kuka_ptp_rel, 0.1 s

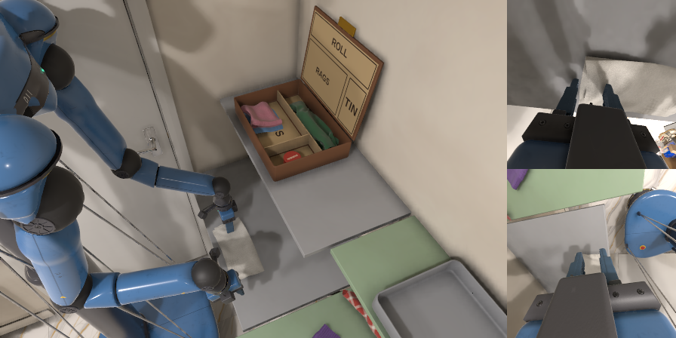R joints 13 -23 115 7 -78 77, 343 -248 153, 26 6 -96, -97 1 -26, 31. L joints -21 5 65 3 -69 21, 413 76 20, 0 -5 -100, 3 -100 5, 48. Torso joints 839. Base. Camera 303 -669 1196, 20 63 -75, 93 -36 -5

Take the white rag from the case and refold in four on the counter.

L: PTP_REL {A1 -0.04, A2 0.16, A3 -0.44, A4 0.00, A5 0.29, A6 0.02}
